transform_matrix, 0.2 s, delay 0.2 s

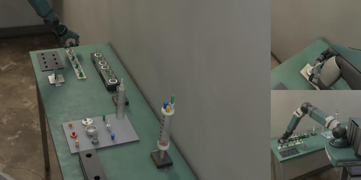R 559 -416 32, 14 10 -98, 57 -82 0, 0, tips 18 36 105, 19 54 107, 6 43 71. Base. Camera -1209 -820 980, 83 2 -56, 6 -100 6
matrix: 0.807 0.574 0.143 0.559 0.565 -0.819 0.100 -0.416 0.175 0.000 -0.985 0.032; gripper: 0.000; thumb: 0.018 0.036 0.105; index: 0.019 0.054 0.107; middle: 0.006 0.043 0.071
base: 0.000 0.000 0.000

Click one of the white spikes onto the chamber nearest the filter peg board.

matrix: 0.840 0.521 0.155 0.544 0.515 -0.854 0.078 -0.460 0.172 0.015 -0.985 0.079; thumb: 0.019 0.042 0.104; index: 0.020 0.050 0.105; middle: 0.006 0.043 0.066
